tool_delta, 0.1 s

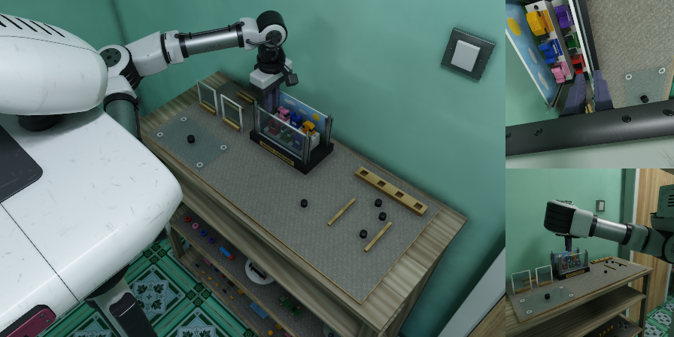R 22 769 901, 0 100 0, -69 0 -73, 12. Base. Camera 946, -3 75 66, 100 4 0

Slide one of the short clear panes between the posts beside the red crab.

R441503495500500501506 B500500500
